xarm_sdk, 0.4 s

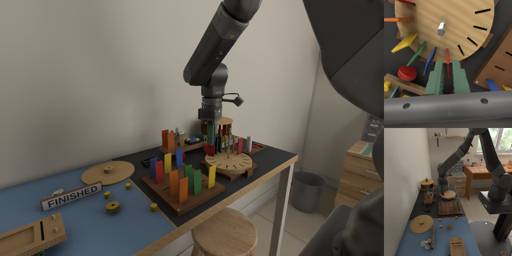R 545 -110 888, 0 0 -100, -52 86 0, 13. Base. Camera 93 339 1117, 75 -60 -28, -63 -78 0
arm.set_servo_cartesian([544.6, -110.4, 887.9, 179.9, -0.1, -149.0])
arm.set_gripper_position(99)
base.move(0.0, 0.0, 0.0)

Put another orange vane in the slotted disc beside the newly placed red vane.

arm.set_servo_cartesian([533.8, -85.0, 925.1, 179.8, -0.1, -139.3])
arm.set_gripper_position(122)
base.move(-0.1, -0.1, 0.0)
